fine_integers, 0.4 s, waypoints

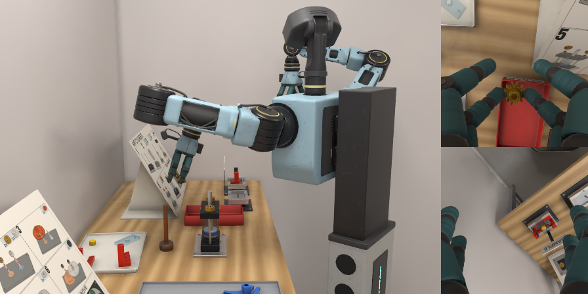R 332 -340 343, 0 0 -100, 0 100 0, 112, tips 19 -66 131, 19 66 131, -19 66 131, -19 -66 131. L 432 187 160, 24 25 -94, 71 -70 0, 38, tips 19 28 131, 19 -27 131, -19 -19 132, -19 19 132. Base. Camera -569 1173 522, 63 -76 -19, -77 -64 -1
33151,-33976,34283,-1,-31395,18,11170,1858,-6584,13116,1857,6569,13122,-1857,6569,13122,-1857,-6569,13122,43205,18709,16009,-27360,-11388,-4880,3812,1858,2751,13075,1857,-2681,13129,-1857,-1867,13179,-1857,1854,13179,0,0,0

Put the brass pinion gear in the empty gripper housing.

33138,-34058,34260,-1,-31406,-15,11170,1858,-6583,13117,1857,6567,13123,-1857,6567,13123,-1857,-6567,13123,41474,4318,15935,-26859,-12500,-4659,3814,1857,2793,13047,1857,-2677,13135,-1857,-392,12677,-1857,389,12675,-2,3,-1
